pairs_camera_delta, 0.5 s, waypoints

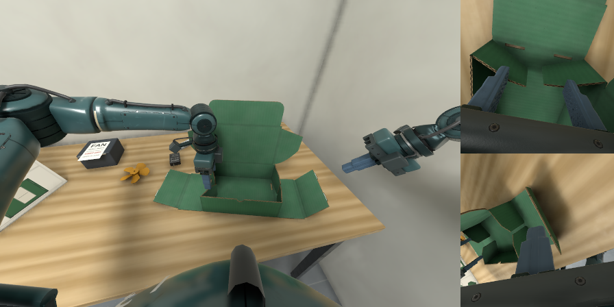R 340 42 443, -49 46 74, 76 64 10, 0. L -66 75 509, 1 76 65, 10 -65 75, 69. Base. Head 4 40. Camera 474, 0 -77 -64

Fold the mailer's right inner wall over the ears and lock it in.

R: position x=+0 y=+21 z=+31 rotation rx=-0.7 ry=-0.8 rz=+1.8 | L: position x=-5 y=+11 z=+8 rotation rx=-1.0 ry=-0.3 rz=+0.4 grip=+6 | base forward=+0 left=+0 turn_left=+0.0
